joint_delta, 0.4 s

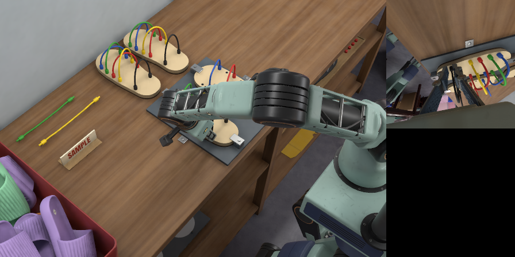R joints -64 48 -44 108 9 47 111, 437 100 65, 0 -48 -88, 100 0 0, 16. Torso joints 352. Base. Camera -46 761 1191, 38 -46 -80, -77 -63 0

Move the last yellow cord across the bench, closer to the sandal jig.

R453418448476455605506500 B500500500
